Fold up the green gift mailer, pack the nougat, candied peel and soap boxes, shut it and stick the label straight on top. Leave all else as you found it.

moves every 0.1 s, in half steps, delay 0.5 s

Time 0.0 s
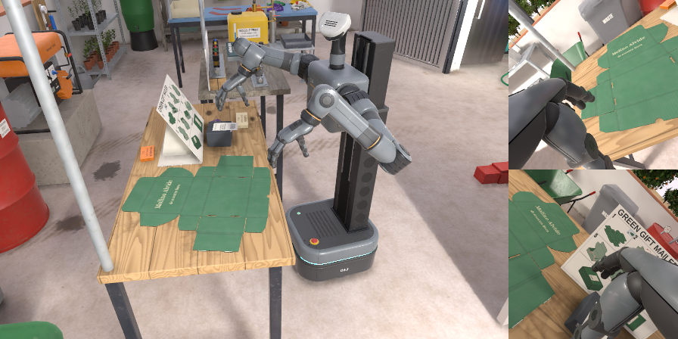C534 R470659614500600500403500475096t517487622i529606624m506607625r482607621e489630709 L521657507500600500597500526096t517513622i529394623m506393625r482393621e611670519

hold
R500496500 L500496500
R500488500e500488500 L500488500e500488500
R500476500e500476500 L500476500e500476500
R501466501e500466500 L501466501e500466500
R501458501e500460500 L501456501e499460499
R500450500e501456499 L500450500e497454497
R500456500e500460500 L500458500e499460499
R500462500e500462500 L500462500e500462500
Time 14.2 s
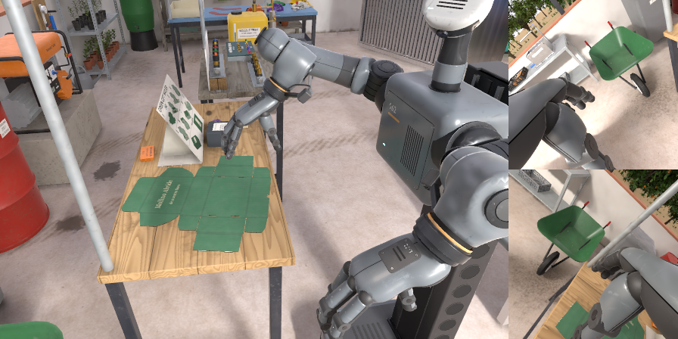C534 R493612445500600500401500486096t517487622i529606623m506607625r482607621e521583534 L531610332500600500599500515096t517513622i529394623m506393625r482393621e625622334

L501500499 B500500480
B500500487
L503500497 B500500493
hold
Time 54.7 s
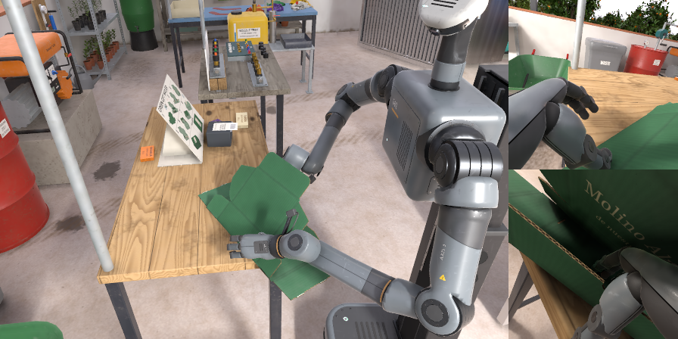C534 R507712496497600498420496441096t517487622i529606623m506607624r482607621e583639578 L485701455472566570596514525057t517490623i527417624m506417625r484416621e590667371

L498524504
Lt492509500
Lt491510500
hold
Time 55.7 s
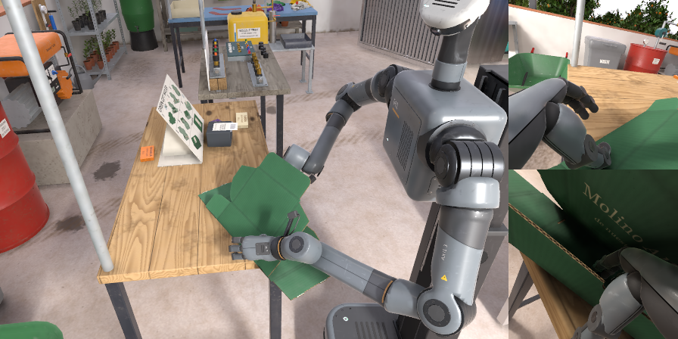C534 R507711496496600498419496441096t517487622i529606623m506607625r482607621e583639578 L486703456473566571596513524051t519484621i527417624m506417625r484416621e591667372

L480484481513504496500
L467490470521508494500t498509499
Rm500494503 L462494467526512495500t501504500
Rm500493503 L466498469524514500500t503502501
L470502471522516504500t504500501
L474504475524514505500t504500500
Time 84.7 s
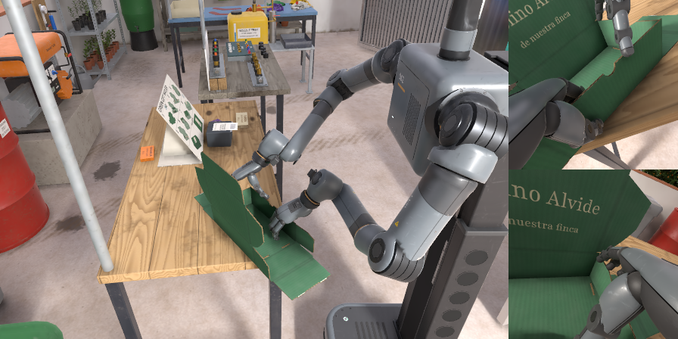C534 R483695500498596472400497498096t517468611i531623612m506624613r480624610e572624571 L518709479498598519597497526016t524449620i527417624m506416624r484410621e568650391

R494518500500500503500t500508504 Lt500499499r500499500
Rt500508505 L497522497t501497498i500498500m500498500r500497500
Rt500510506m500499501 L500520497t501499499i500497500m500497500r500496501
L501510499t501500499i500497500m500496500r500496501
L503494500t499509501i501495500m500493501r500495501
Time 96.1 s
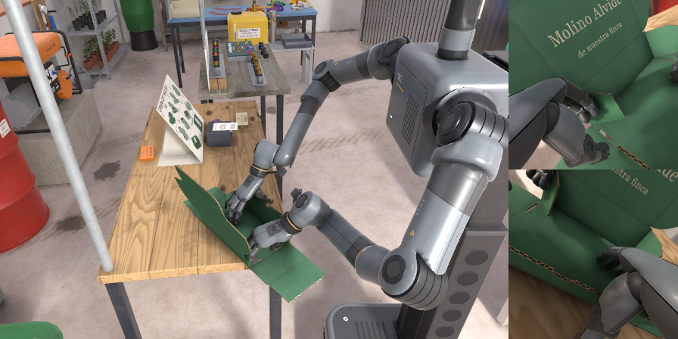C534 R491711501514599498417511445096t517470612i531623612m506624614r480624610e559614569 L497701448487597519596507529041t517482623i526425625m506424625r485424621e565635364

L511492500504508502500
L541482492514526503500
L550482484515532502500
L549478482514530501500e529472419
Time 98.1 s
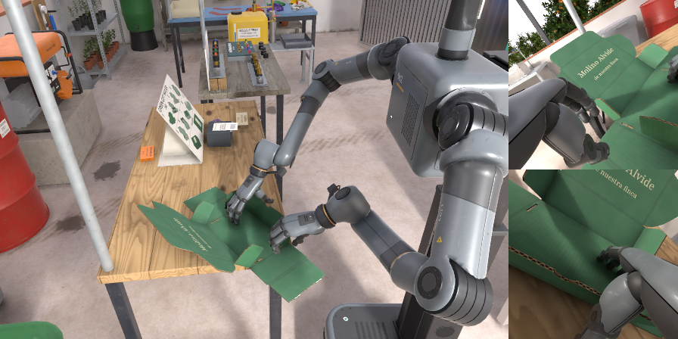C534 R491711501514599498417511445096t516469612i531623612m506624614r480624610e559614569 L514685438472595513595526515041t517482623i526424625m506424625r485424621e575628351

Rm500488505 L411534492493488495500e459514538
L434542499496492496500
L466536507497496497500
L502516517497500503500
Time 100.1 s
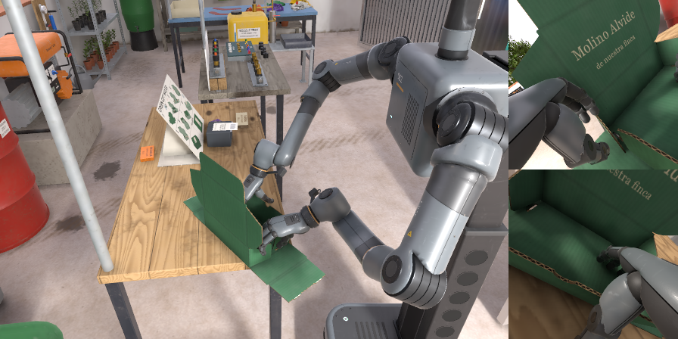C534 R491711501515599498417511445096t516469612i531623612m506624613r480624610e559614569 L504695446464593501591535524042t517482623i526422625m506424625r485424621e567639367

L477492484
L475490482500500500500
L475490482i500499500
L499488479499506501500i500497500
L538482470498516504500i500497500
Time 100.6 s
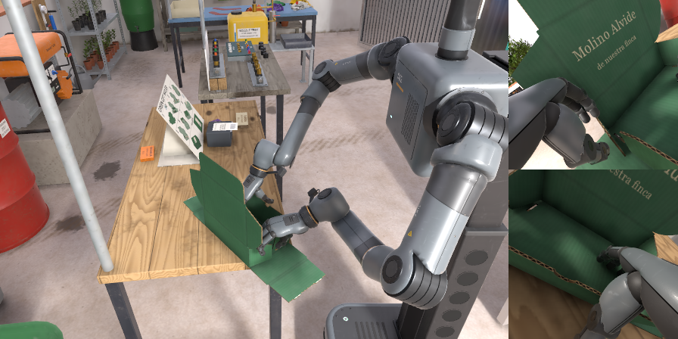C534 R491711501515599498417511445096t517469612i531623612m506624613r480624610e559614569 L503695445464593501591534524040t517482623i526427624m506424625r485424621e567638367

Rm500488506 L568488462498522510500i500497500e539458434
Rt499500500 L584504461498526515500e545456437
L591518463496530520500e549460447
L592528464495530521500e546464455
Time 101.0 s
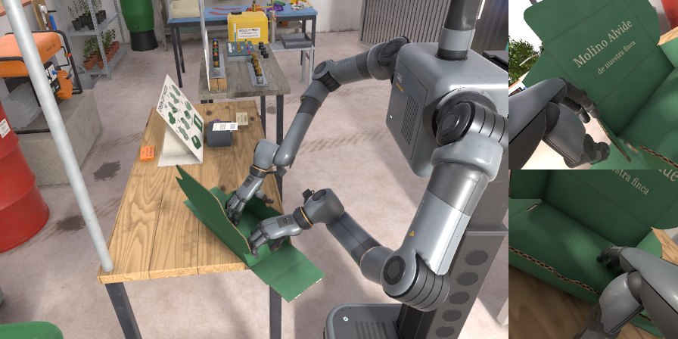C534 R491711501515599498417511445096t517470612i531623612m506624613r480624610e559614569 L498692441464593502591534524040t517482623i526428624m506424625r485424621e566636364

L593536468498530521500e541472468
Rt500499499 L593544471499526520500e535486482
L593554477498522518500e530504494
Rm500488505 L590564485498518515500e525522507
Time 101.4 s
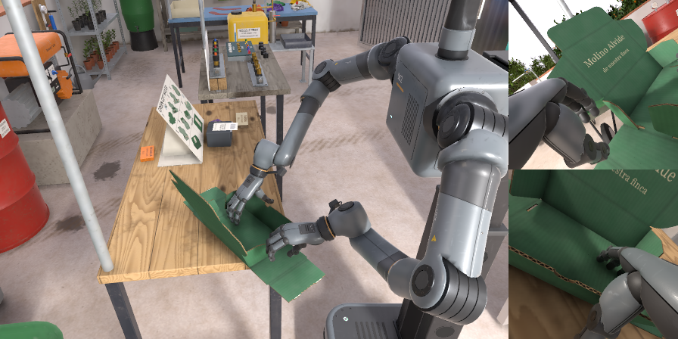C534 R491711501515599499417511445096t517470612i531623612m506624613r480624610e559614569 L513691434457590506590543507041t517482623i526424624m506424625r485424621e574628352

L582570492501516513500
L574576494501512513500
L552584498500510508500
L522592504498506504500
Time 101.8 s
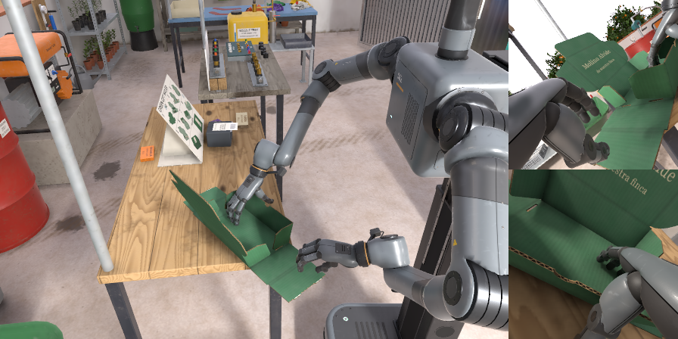C534 R491711501514599498417511445096t516469612i531623612m506624614r480624610e559614569 L533698427445582514582556488041t517482623i526424624m506424625r485424621e583623345

Rt501501500 L490594510
L463590516
Rt501501501 L444570519
L433544521
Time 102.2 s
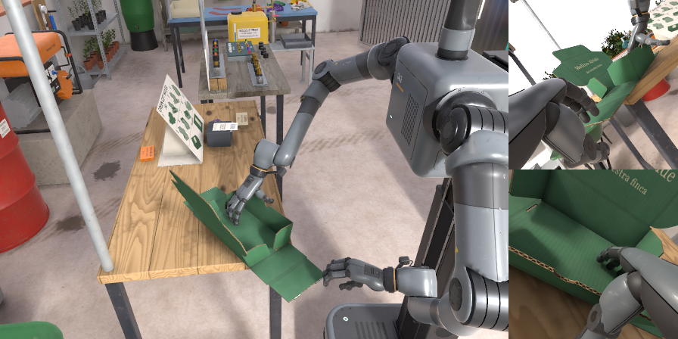C534 R491711501514599498417511445096t516469611i531623612m506624614r480624610e559614569 L551714425438576520573565479041t517482623i526424624m506424625r485424621e588630349

Rt500500501 L440510520
L454474515e471486492
L473448509
L486432502
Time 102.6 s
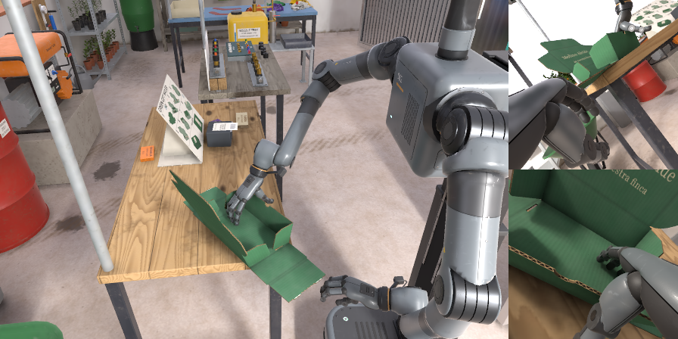C534 R491711501514599498417511445096t517469612i531623612m506624614r480624610e559614569 L545734428437575521572566478041t517482623i526424624m506424625r485424621e588644363

Rt499500499 L493424501500502500500
L493422501499502501500
L491424502497502500500
L487426507496502501500
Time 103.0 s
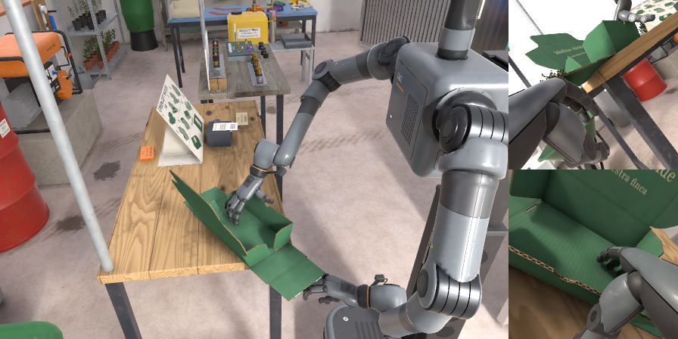C534 R491711501514599498417511445096t517470613i531623612m506624614r480624610e559614569 L535731431438576520572565478041t517482623i526424624m506424625r485424621e582642363

L481428512496502501500
L477430519496502501500e485470481
Rt500500501 L471436527496502501500
Rm500489504 L465442533496502501500
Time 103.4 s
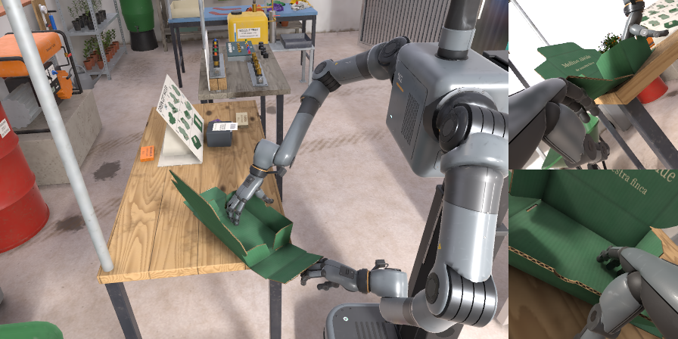C534 R491711501514599498417511445096t517469611i531623612m506624614r480624610e559614569 L534716431438576520572565477041t517482623i526424624m506424625r485424621e582635355

L459446538494502500500
L456454544494504500500
L454462548494506497500
L450468549492508491500e460498515
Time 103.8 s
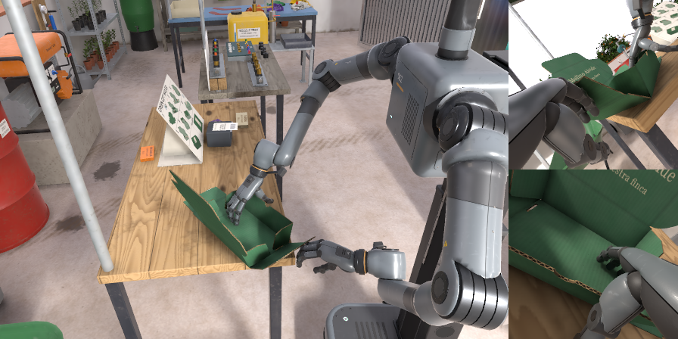C534 R491711501514599498417511445096t517469611i531623612m506624614r480624610e559614569 L530701434438577518572564473041t517482623i526424624m506425625r485424621e580627349

L446476547486514485500
L446486547484518480500i500499501
Rt501500499m500488505 L449496542482520478500
L455504536481522477500i500498501
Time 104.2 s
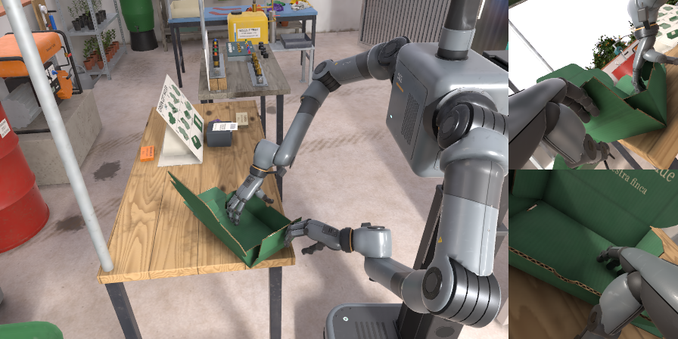C534 R491711501515599499417511445096t517469612i531623612m506624613r480624610e559614569 L522690443439578517571563469041t517482623i526425624m506424625r485424621e577626349

L466506526485518481500
Rt500501500 L482504513493510490500i501494500
Rm500488506
Rt500502501 Li501492500
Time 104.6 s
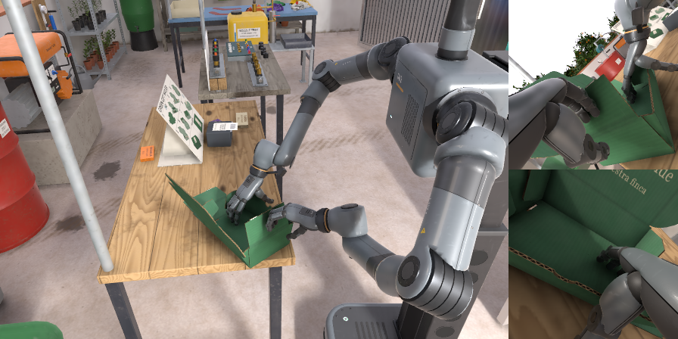C534 R491711501515599499417511445096t517469612i531623612m506624613r480624610e559614569 L511686453451586514574550456040t517482623i526426625m506424625r485424621e567624352

Li501493501
Li501493501
Rt500501501 L494508503
L493512507
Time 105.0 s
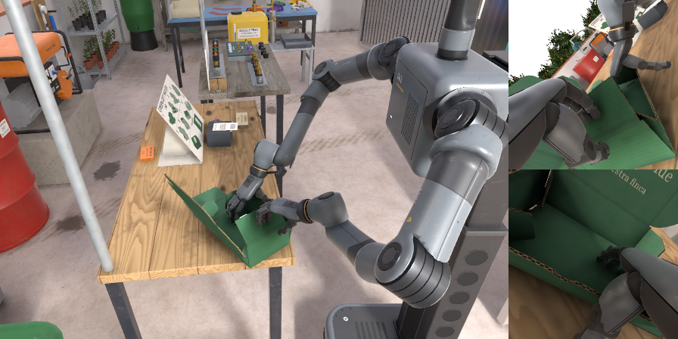C534 R491711501515599498417511445096t517469611i531623612m506624613r480624610e559614569 L506687457462592512574538444040t517482623i526428624m506424625r485424621e559620355

Rt499500500m500487505 L491514508e491506511
L491516508
Rt500499500 L493514504
Rt500499500 L499508496
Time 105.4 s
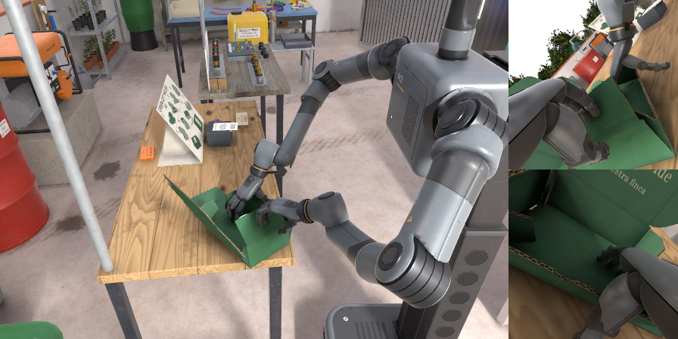C534 R491711501514599498417511445096t517470612i531623612m506625613r480624610e559614569 L506686457462592512573538444041t517482623i526424625m506424625r485424621e559620355

L505502490
Rm500487505 L508502488i500498500
L508502488i500501500
Rm500487505 L506502486499498499500
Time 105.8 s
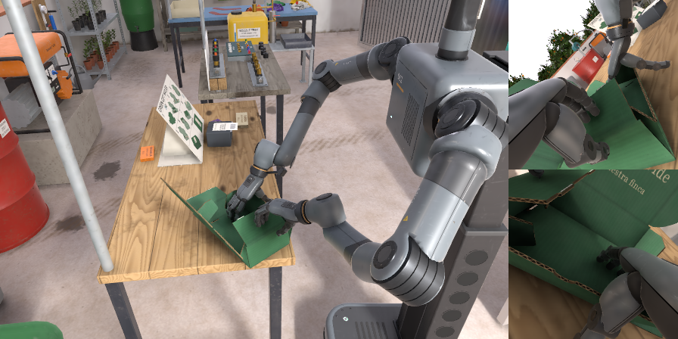C534 R491711501514599498417511445096t516469612i531623612m506625613r480624610e559614569 L505689458462592512573538444042t517482623i526423625m506424625r485424621e557621357

Rt500501500 L508502485i500504500
L509502486
Rt500501501m500487505 L506502489i500504500
hold
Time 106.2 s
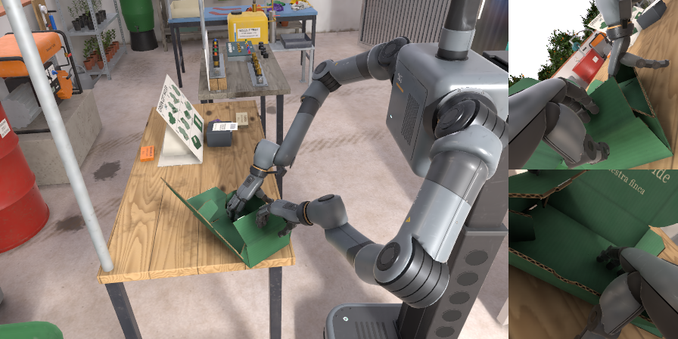C534 R491711501514599498417511445096t517468611i531623612m506624613r480624610e559614569 L506688457462592512573538444044t517482623i527419625m506424625r485424621e558621356

Li500502500
hold
Rm500487505
Rt500501500
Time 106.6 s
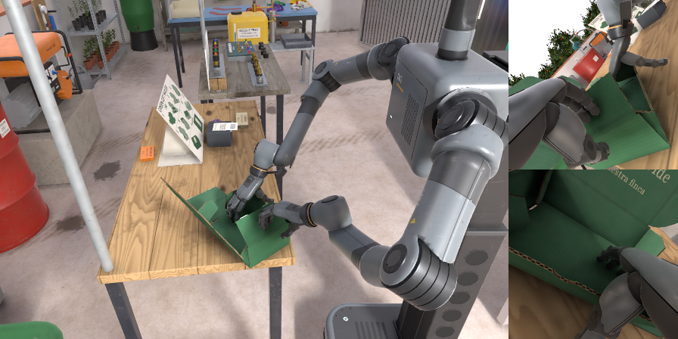C534 R491711501514599498417511445096t517468611i531623612m506624613r480624610e559614569 L508688454462592512574538444042t517482623i526423625m506424625r485424621e560620354

L500500497
L507492490
L512484483i500499500
L512480481
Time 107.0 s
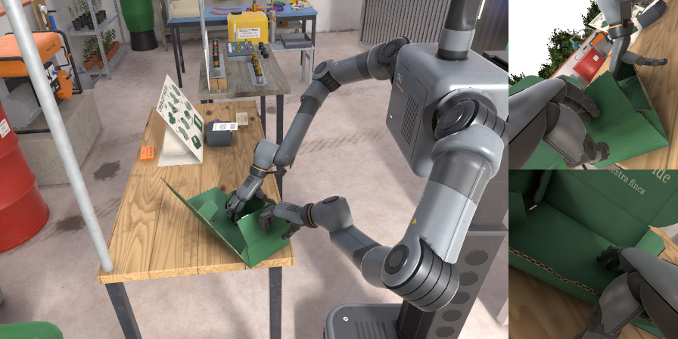C534 R491711501514599498417511445096t517469612i531623612m506624613r480624610e559614569 L509688454462592511574538444041t517482623i526425625m506424625r485424621e561620353

R510506505 L513478482
R507480505 L513480482e511476482
R497448506504500496500 L511484485i500499500e506478486
R482418501503498503500t500499500m500502500 Li500498500
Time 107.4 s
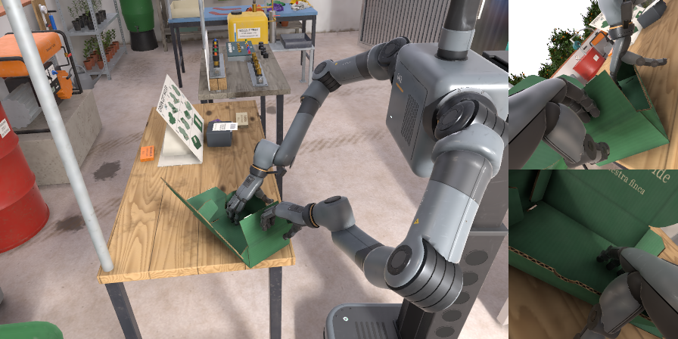C534 R491711501514599498417511445096t517470612i531623612m506624613r480624610e559614569 L510686452462592511574537444041t517482623i526426625m506424625r485424621e562618351

R467414500501498507500m500510496
R449422501498500513500m500511496 Li500499500
R436444499495500513500m500507497
R431470499495500510500e474488483
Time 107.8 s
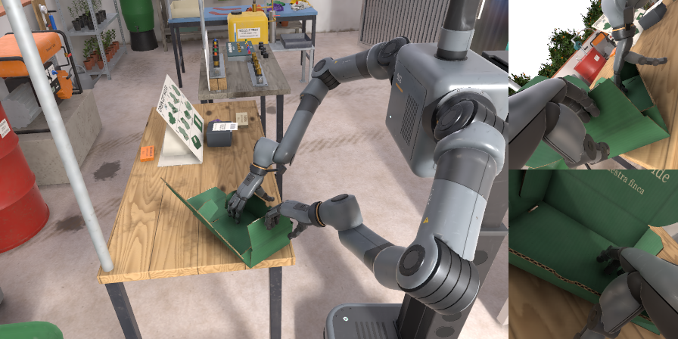C534 R492708502517599500417514446096t517470612i531623612m506613618r480624610e559612570 L513682448462592511574537444041t517482623i526425625m506424625r485424621e564614348

R431492496497502506500e467498473
R438508495e463504466 Li500501500
R456512494
R479506498
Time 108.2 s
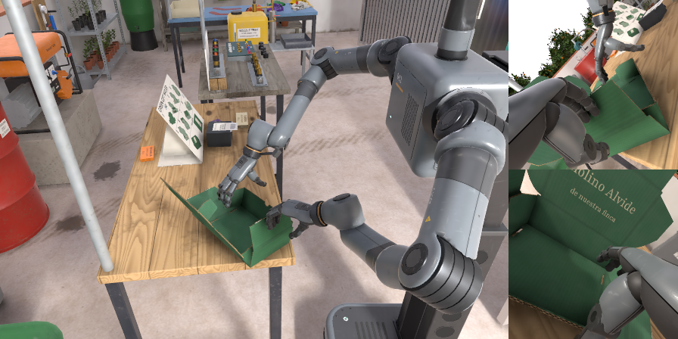C534 R481690502508600499417506445096t517469612i531623612m506623614r480624610e557603572 L513681448462592511574537444042t517482623i526424625m506424625r485424621e565613347

R496502501500500500500
hold
hold
hold
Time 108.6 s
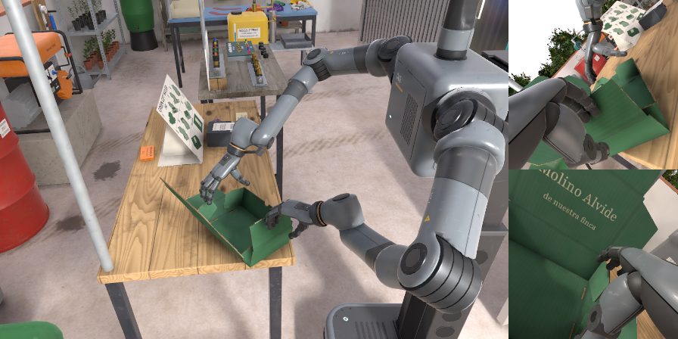C534 R469690501506600497416504445096t517469612i531623612m506624614r480624610e551603567 L513681448462592511574537444041t517482623i526424625m506424625r485424621e565613347

hold
R503498500 L501498499
L504498499
R503500500
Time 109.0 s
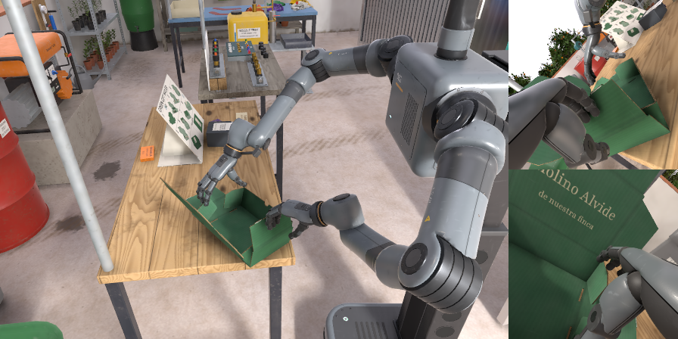C534 R468690501507600497416504445096t517469612i531623612m506624614r480624610e549603565 L513681448462592511574537444041t517482623i526425625m506424625r485424621e565613347

hold
hold
R494502503501498499500
R490504507501496499500
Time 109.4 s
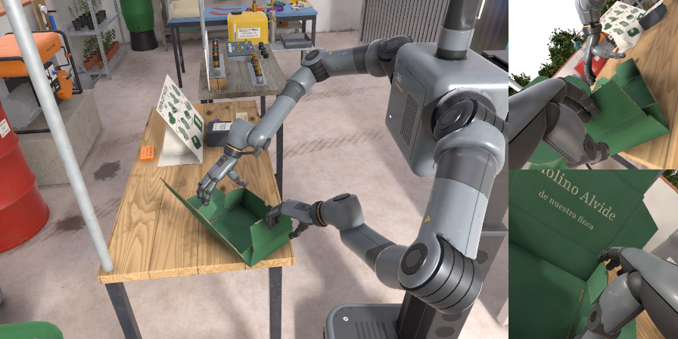C534 R468690501507600497416504445096t517469612i531623612m506624614r480624610e549603565 L513681447462592511574537444041t517482623i526425625m506424625r485424621e565612347

R493506507503496497500
R503508506503498494500
R511506509503500494500
R514504512
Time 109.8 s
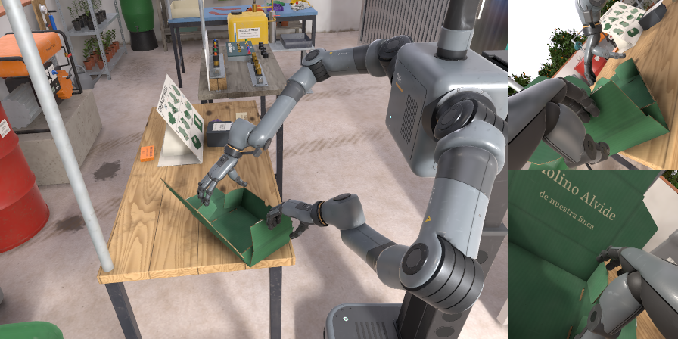C534 R468690501507600497416504445096t517469612i531623612m506624614r480624610e550603566 L514681447462592511574537444041t517482623i526425625m506424625r485424621e565612347

R516506515 L500500500
R518506513501500499500
R516508515
R515510513
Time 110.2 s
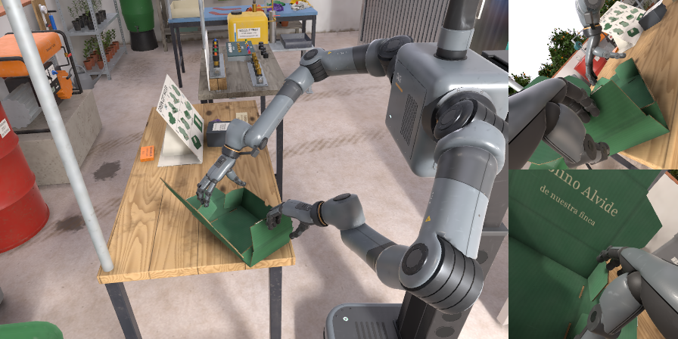C534 R467691502509600499418507443096t517469612i531623612m506624614r480624610e548602564 L514681447462592511574537444041t517482623i526425625m506424625r485424621e565612347

R515510511500500500500
R515510511
R510508507m500498501
hold
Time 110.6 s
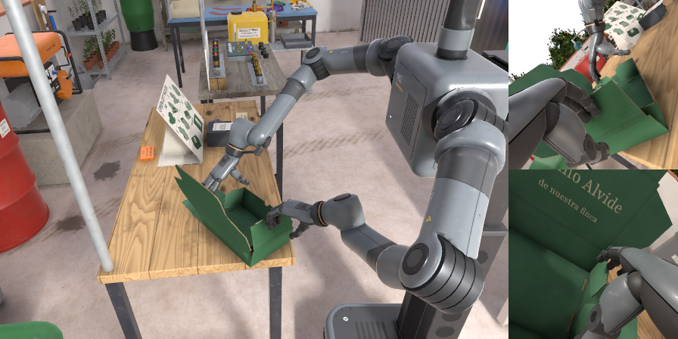C534 R471692505510599500418509444096t517469612i531623612m506625613r480624610e550602566 L514681447462592511574537444041t517482623i526425625m506424625r485424621e565612347

hold
hold
R500508500493500504500
R500512503486500508500
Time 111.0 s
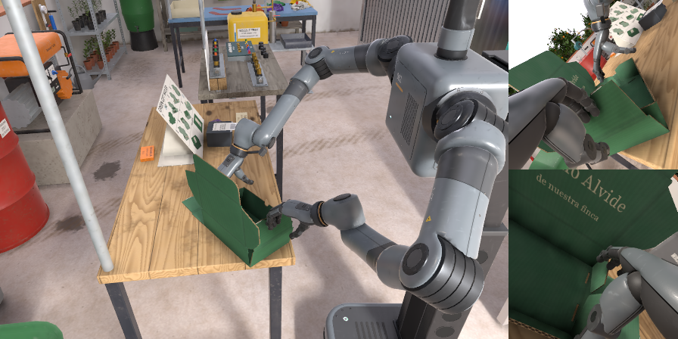C534 R474694507510600500418508444096t517469612i531623612m506625613r480624610e553602569 L514681447462592511574537444041t517482623i526425625m506424625r485424621e565612347

R503516506483500508500
R501516504483500508500 L497500503
R501512501 L491502511
L485502522
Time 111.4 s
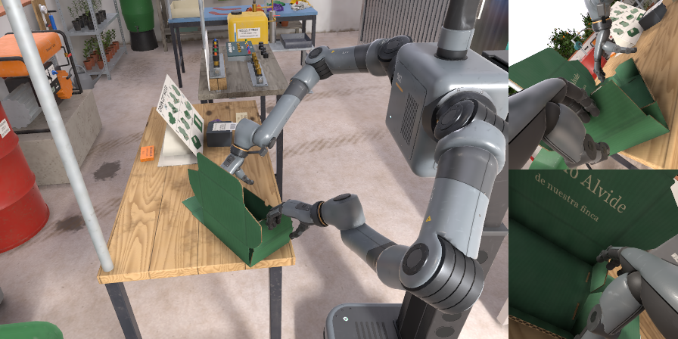C534 R474694507509600500418507444096t517469612i531623612m506624614r480624610e553602569 L514681447462592511574537444041t517482623i526425625m506424625r485424621e565612347

R500504500499500499500 L481502526
L478502526i500499500
Rm500500501 L479504525499502499500
R500504497501502499500 L482506522499504499500
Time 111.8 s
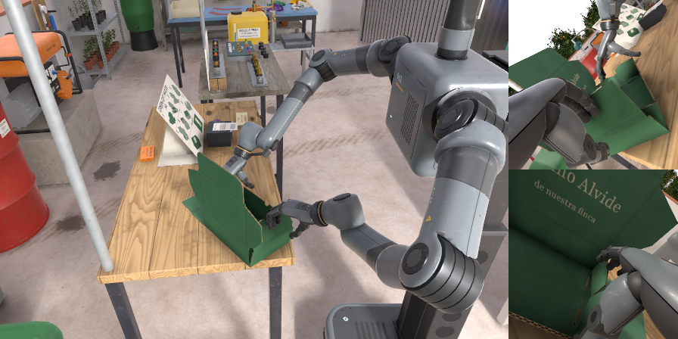C534 R474697508502599487418495443096t517469612i531623612m506624613r480624610e556605571 L513681448462592511574537444041t517482623i526425625m506424625r485424621e565612347

R502508493497510503500 L484510518497506497500i500498500
R506512486491518508500m500499500 L485510516497508497500
R509512486491522511500 L490508510
R508510488494522508500 L496502504499502499500i500497500
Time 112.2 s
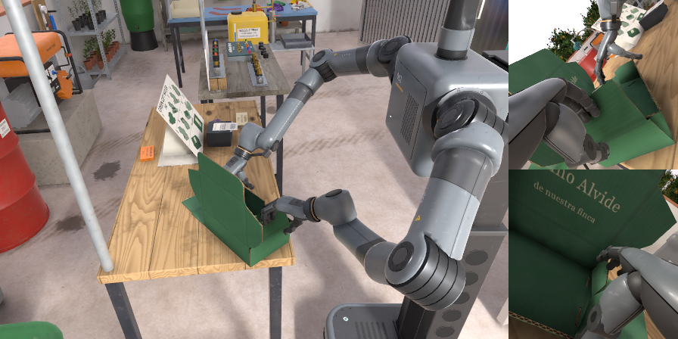C534 R474697508502599486418494444096t517469612i531623612m506624613r480624610e557605571 L509682453462592511574537444041t517482623i526426625m506424625r485424621e561616351

R503508486494520505500t501502501
R502506487496518504500 Li500497501
R502504490497516503500t501502501 L500502500
R500504492496512501500
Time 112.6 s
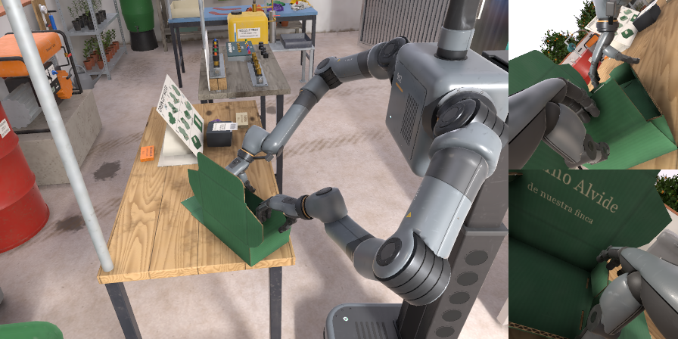C534 R474698506496598483413488452096t516468611i531623612m506624614r480624610e562612572 L506684457465593511572535440041t517482623i526426624m506424625r485424621e557617354

R499502496497506500500t502502501 Li500498500
hold
hold
hold
